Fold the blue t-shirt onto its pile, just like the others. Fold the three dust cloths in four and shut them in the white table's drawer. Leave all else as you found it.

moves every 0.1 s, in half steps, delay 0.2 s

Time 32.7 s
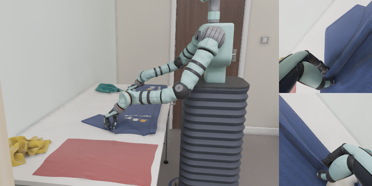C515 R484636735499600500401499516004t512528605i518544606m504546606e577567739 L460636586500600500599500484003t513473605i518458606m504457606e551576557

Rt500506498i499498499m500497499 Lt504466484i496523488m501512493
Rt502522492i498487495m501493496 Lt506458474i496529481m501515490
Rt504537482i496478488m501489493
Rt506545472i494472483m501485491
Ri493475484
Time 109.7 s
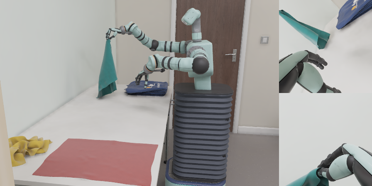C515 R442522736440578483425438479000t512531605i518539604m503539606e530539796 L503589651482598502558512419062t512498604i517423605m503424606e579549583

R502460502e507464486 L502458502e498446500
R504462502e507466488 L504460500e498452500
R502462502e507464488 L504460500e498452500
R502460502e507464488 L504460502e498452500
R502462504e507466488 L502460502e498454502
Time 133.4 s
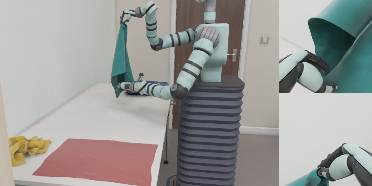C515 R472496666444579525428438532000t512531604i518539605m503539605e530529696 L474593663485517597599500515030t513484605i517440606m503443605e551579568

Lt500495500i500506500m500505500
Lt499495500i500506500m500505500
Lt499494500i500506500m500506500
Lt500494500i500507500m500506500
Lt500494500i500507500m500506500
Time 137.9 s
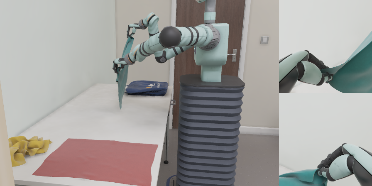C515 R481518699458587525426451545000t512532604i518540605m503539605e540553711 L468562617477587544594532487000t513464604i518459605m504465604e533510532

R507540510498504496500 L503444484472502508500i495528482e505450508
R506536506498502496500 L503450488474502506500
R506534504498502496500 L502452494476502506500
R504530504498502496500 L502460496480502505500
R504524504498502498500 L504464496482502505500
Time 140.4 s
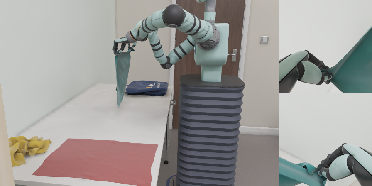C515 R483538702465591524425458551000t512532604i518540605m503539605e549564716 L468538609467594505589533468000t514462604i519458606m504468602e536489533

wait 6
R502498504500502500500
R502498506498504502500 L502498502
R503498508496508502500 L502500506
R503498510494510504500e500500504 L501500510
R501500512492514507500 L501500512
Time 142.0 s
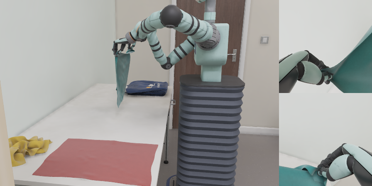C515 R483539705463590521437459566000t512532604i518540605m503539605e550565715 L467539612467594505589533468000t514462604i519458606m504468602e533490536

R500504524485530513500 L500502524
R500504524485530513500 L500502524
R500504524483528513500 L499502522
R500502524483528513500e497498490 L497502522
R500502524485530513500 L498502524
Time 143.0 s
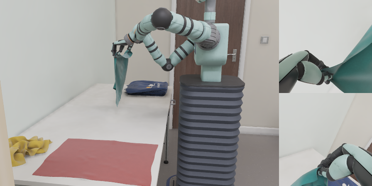C515 R480542718453586517492477597000t512532604i518540605m503539605e550566704 L465542624467594505589533468000t514462604i519458606m504468602e525492545

R499502520485530511500e487486491 L497500518
R497502522485530511500e487484489 L497502520
R497502522485532509500e485482491 L497502518
R497500520485532509500e483480491 L497502518
R495502520487530509500e485480491 L495502518
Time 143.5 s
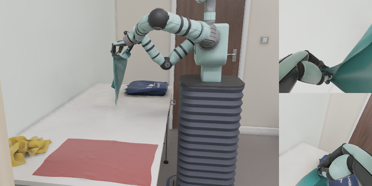C515 R478544723450584518522492597000t512532604i518540605m503539605e547563701 L463543629467594505589533468000t514462604i519458606m504468602e521492550

R495500520487530511500e485480493 L495500520
R497500520487528511500e485480493 L497502518500500502500
R499502518487526509500i495473482 L499502516
R499500514488524507500 L499500514
R501500512490520507500 L499500512
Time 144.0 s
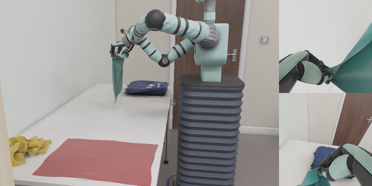C515 R477545729448583522549508587000t512532604i518540605m503539605e543557698 L461545634466594505589534468000t514462604i519458606m504468602e518494555

R501500510492516505500 L499498510
R501500508494512504500 L500498506
R500498506498508502500 L500498504
R502498504498504502500 L502498504
R502496504498502502500
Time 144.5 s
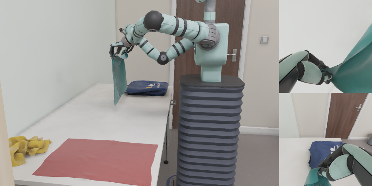C515 R476546732448582523563518576000t512532604i518540605m503538605e540553693 L460546637466594505589534468000t514462604i519458606m504468602e517494557

hold
hold
hold
hold
hold
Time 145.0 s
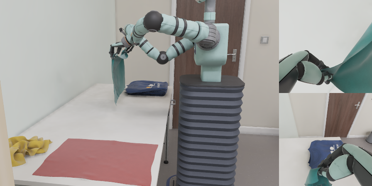C515 R475546733448582524564520574000t512532604i518540605m503538605e540552693 L460546638466594505589534468000t514462604i519458606m504468602e517495558

hold
hold
hold
hold
hold
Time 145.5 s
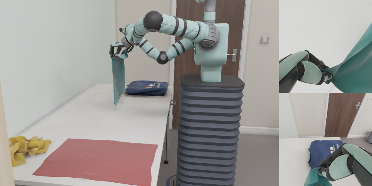C515 R475546733448582524564520574000t512532604i518540605m503538605e540552693 L460546637466594505589534468000t514462604i519458606m504468602e517495558

hold
hold
hold
hold
hold
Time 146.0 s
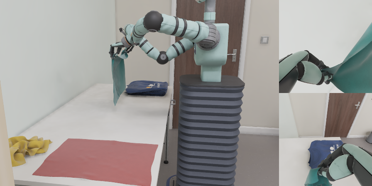C515 R475546733448582524564520574000t512532604i518540605m503538605e540552693 L460546637466594505589534468000t514462604i519458606m504468602e517495558

hold
hold
hold
hold
hold
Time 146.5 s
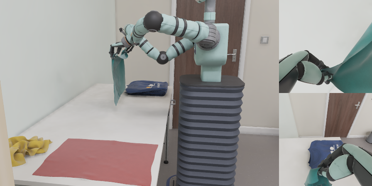C515 R475546733448582524564520574000t512532604i518540605m503538605e540552693 L460546637466594505589534468000t514462604i519458606m504468602e517495558

hold
hold
hold
hold
hold
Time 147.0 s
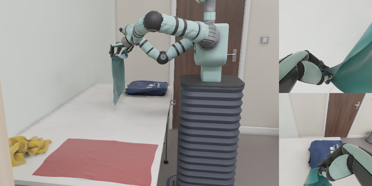C515 R475546733448582524564520574000t512532604i518540605m503538605e540552693 L460546637466594505589534468000t514462604i519458606m504468602e517495558

hold
hold
hold
hold
hold
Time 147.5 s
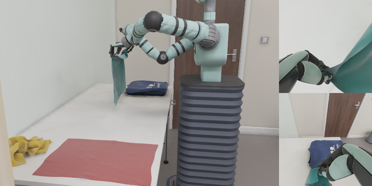C515 R475546733448582524564520574000t512532604i518540605m503538605e540552693 L460546637466594505589534468000t514462604i519458606m504468602e517495558

hold
hold
hold
R502500502 L500498502
R500502502
R494504502 L498500502
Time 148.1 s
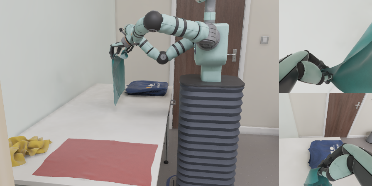C515 R475546733448582524564520574000t512532604i518540605m503538605e540552693 L460546637466594505589534468000t514462604i519458606m504468602e517495558

R490506505 L494502502
R486510505 L490506505500500502500
R482514505 L486506505500500504500
R478518507500498500500 L484508505500500504500
R476520508 L482510505500500504500
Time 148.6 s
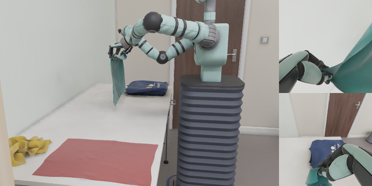C515 R473548733448582524564519574000t512532604i518540605m503538605e539552694 L458547638466594505588534468000t514462604i519458606m504468602e516496559

R474522508502498500500 L480512507500500504500
R474522508 L480510507500500504500
R474522508 L480512505500500504500
R473522510 L480512505500500506500
R472522508500498502500 L482512505
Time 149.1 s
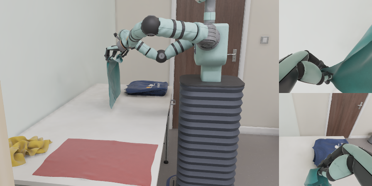C515 R465555735448582524563518575000t512532604i518540605m503538605e538550699 L452551640463593506587537468000t514462604i519458606m504468602e514500562

R474524508 L484512505502500504500
R480526507500498500500 L486516505502500504500
R486528505 L490518503500500504500
R496528502502498500500 L498518502e497512508
R506524500 L506518500e497510508
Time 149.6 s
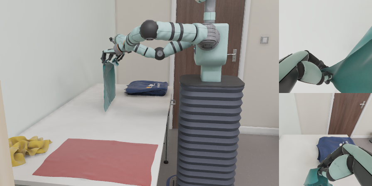C515 R457563737448582524563518576000t512532604i518540605m503538605e535546703 L446556641459591507586540469000t514462604i519458606m504468602e513505564

R510518499500498502500 L510516499
R510512499 L508512499
R508508499 L506506500
R506504500 L506502500
L504500500
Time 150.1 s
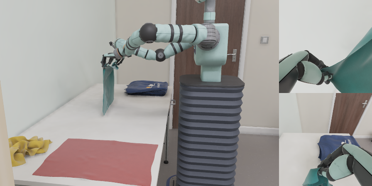C515 R457569737447582524561517577000t512532604i518540605m503538605e537549703 L446561641458591507585541468000t514462604i519457606m504468602e512508565

hold
hold
hold
hold
hold
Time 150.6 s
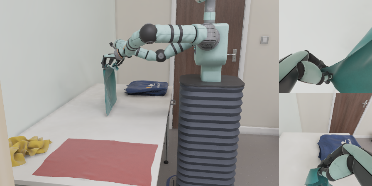C515 R457570737447582524561517577000t512532604i518540605m503538605e538550703 L447562641458591507585541468000t514462604i519457606m504468602e512508565

L504496500
hold
hold
L502496500
hold
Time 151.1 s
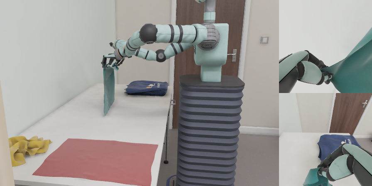C515 R457570737447582524561517577000t512532604i518540605m503538605e537550703 L447562641458591507585541468000t514462604i519457606m504468602e512508565

hold
B500506500
B499519500
R502496494 B499534501
B499545501
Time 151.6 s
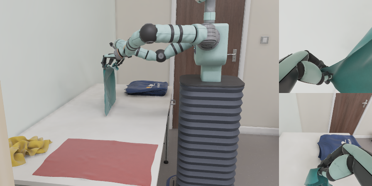C515 R457570737447582523561517577000t512532604i518540605m503538605e537550702 L447562641458591506585541468000t514462604i519457606m504468602e512508564

B499549501
B499547501
R504498506500500500500 B499539501
B499525500
hold
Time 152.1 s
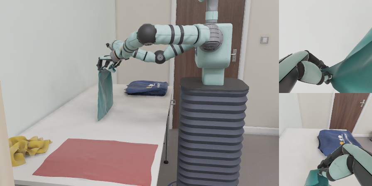C515 R453570710447582524561517577000t512532604i518540605m503538605e534550679 L443562614459591507586541469000t514462604i519457606m504468602e509508540

R507502522498500500500
hold
hold
hold
hold
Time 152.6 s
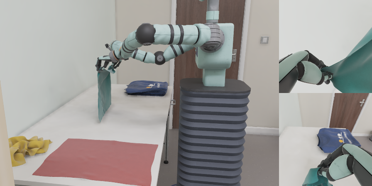C515 R453571708448582523561517577000t512532604i518540605m503538605e534550673 L443561612458591506585541468000t514462604i519457606m504468602e508508535

hold
hold
hold
hold
hold
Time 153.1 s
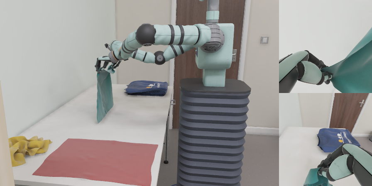C515 R453570705448582524561516578000t512532604i518540605m503538605e533550673 L443562609458591507586541469000t514462604i519457606m504468602e509508534

hold
hold
hold
hold
hold
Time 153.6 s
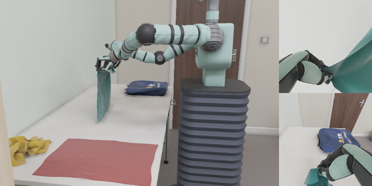C515 R453570706448582524561517578000t512532604i518540605m503538605e533550673 L443562610458591506586541469000t514462604i519457606m504468602e509508534

hold
hold
hold
hold
hold
